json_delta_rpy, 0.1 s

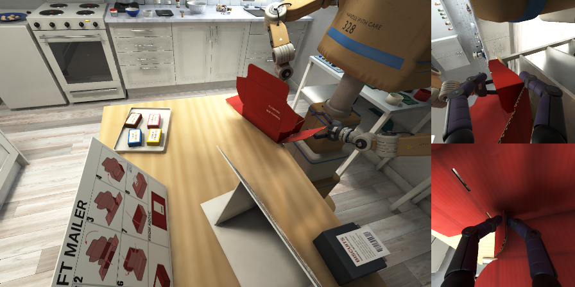R 391 -113 870, 38 -3 -93, 7 100 0, 0, tips 0 -9 146, 0 6 145. L 176 48 896, 24 -93 -28, 9 31 -94, 59, tips 0 38 147, 0 -38 147. Base. Camera 859 628 1465, -25 -67 -70, -96 28 6

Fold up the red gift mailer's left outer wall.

{"right": {"position": {"x": 0.4, "y": -0.4, "z": -0.2}}, "left": {"position": {"x": 1.5, "y": -4.8, "z": 0.2}, "rotation": {"roll": -0.5, "pitch": -0.4, "yaw": -0.3}}}
